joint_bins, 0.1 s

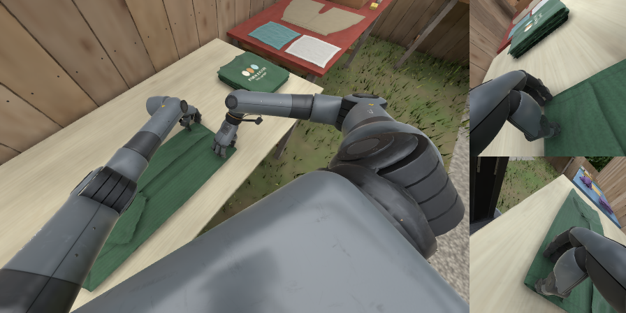R joints 30 60 -49 102 99 -68 -79, 455 -196 825, 1 -1 -100, -34 94 -1, 43, tips 17 17 124, 26 77 125, 6 77 125, -15 76 121. L joints 59 -2 -50 38 58 -44 -22, 659 -121 825, 1 1 -100, -52 86 0, 43, tips 16 -17 124, 26 -77 125, 6 -77 125, -15 -77 121. Torso joints 714. Base. Camera 107 -33 1451, 42 -24 -87, -50 -87 0

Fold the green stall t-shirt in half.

128 128 128 127 128 128 128 115 128 128 128 128 128 128 128 128 128 128 128 128 129 127 128 125 129 129 126 114 128 128 128 128 128 128 128 128 128 128 128 128 128 128 128 128
